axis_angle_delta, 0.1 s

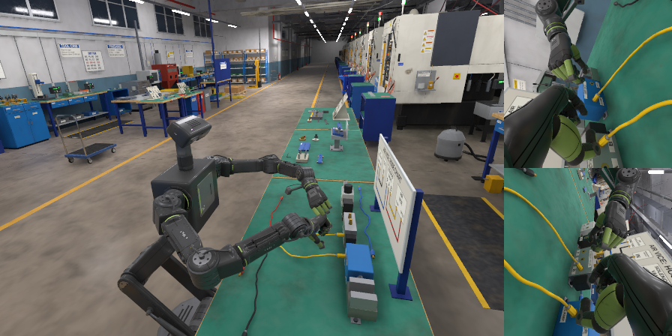R 599 -108 105, 56 20 -81, 1 97 25, 15, tips 17 26 106, 17 68 108, 6 44 74, -10 40 66, -21 40 59. L 600 30 105, 55 -20 -81, -1 97 -24, 14, tips 17 -26 106, 17 -68 108, 6 -43 74, -10 -40 66, -21 -40 60. Base. Camera 586 -1030 743, -24 90 -36, 97 24 -5

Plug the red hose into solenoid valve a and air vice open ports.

right position: -2.0 -0.6 1.6; rotation: -0.10 0.21 -0.97 5.2; gripper: 1.5; thumb: 0.0 -0.1 0.1; index: 0.0 0.0 0.0; middle: 0.0 0.0 -0.1; ring: 0.0 0.0 0.0; little: 0.0 0.0 0.0
left position: -1.7 1.8 1.7; rotation: 0.15 0.19 0.97 4.8; thumb: 0.0 0.0 0.0; index: 0.0 -0.1 0.0; middle: -0.1 -0.1 0.0; ring: 0.0 0.0 0.0; little: -0.1 0.0 -0.1
base: 0.0 0.0 0.0
